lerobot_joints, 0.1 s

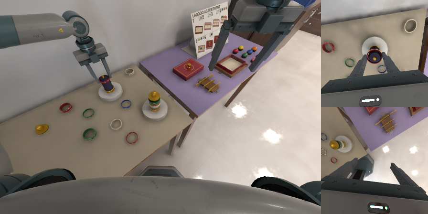R joints 118 48 -91 120 -64 98 -107, 470 -228 319, 0 0 -100, 0 -100 0, 128. L joints 103 51 -108 100 -83 82 -93, 612 333 123, 0 0 -100, 65 -76 0, 58. Torso joints 658. Base. Camera 127 3 571, 56 2 -83, 3 -100 0
{"right_j1.pos": 118.1, "right_j2.pos": 48.4, "right_j3.pos": -90.7, "right_j4.pos": 120.0, "right_j5.pos": -63.6, "right_j6.pos": 98.0, "right_j7.pos": -106.5, "right_grip.pos": 100, "left_j1.pos": 103.2, "left_j2.pos": 51.2, "left_j3.pos": -107.6, "left_j4.pos": 99.9, "left_j5.pos": -83.2, "left_j6.pos": 81.6, "left_j7.pos": -92.8, "left_grip.pos": 45, "t1.pos": 657.5, "forward.pos": 0.0, "left.pos": 0.0, "turn_left.pos": 0.0}

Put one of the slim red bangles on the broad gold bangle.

{"right_j1.pos": 118.0, "right_j2.pos": 48.4, "right_j3.pos": -90.7, "right_j4.pos": 120.1, "right_j5.pos": -63.6, "right_j6.pos": 97.9, "right_j7.pos": -106.5, "right_grip.pos": 100, "left_j1.pos": 99.1, "left_j2.pos": 51.1, "left_j3.pos": -108.5, "left_j4.pos": 99.8, "left_j5.pos": -86.3, "left_j6.pos": 77.7, "left_j7.pos": -92.3, "left_grip.pos": 36, "t1.pos": 658.0, "forward.pos": 0.0, "left.pos": 0.0, "turn_left.pos": 0.0}
